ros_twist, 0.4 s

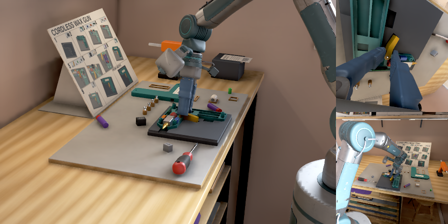R 518 -191 55, 2 33 -94, 7 94 33, 17. Base. Camera 201 1349 628, 22 -91 -35, -97 -25 5

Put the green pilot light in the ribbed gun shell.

twist: {linear: {x: -0.021, y: -0.082, z: 0.069}, angular: {x: -0.08, y: 0.06, z: -0.39}}
gripper: {position: 0.017}
cmd_vel: {linear: {x: 0.000, y: 0.000}, angular: {z: 0.000}}
